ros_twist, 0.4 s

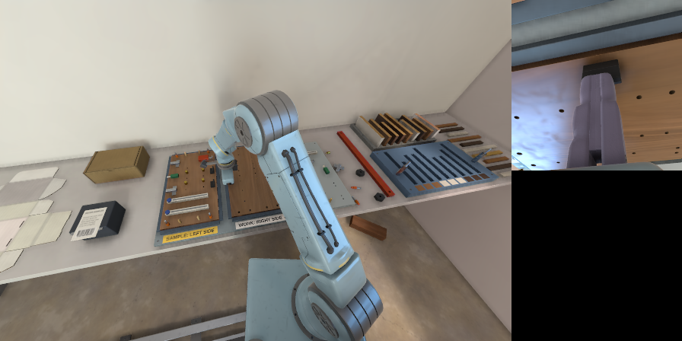R 492 317 49, 0 1 -100, 98 22 0, 0. Base. Head 2 49. Camera 15 185 658, 65 2 -76, 3 -100 0

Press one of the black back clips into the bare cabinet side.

twist: {linear: {x: 0.004, y: 0.001, z: 0.028}, angular: {x: 0.01, y: -0.01, z: 0.00}}
gripper: {position: 0.000}
cmd_vel: {linear: {x: 0.000, y: 0.000}, angular: {z: 0.000}}
head: {pan: 0.00, tilt: 0.00}
